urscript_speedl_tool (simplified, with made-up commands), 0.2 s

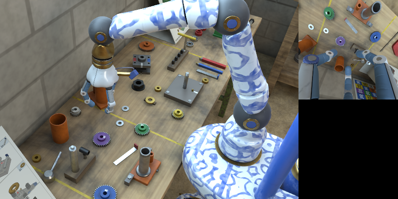R -91 734 747, -2 100 -6, -46 -6 -89, 53, tips 0 -40 147, 28 16 147, -28 16 147. Base. Camera 962, 5 69 72, 100 -7 0

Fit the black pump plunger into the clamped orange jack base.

speedl(in_tool([-0.067, 0.181, 0.125, -0.05, 0.00, -0.02]), a=5)
rq_move(181)
set_thumb([0.000, -0.005, -0.001])
set_index([-0.035, -0.018, -0.006])
set_middle([0.036, -0.020, -0.006])
set_base([0.000, 0.000, 0.00])
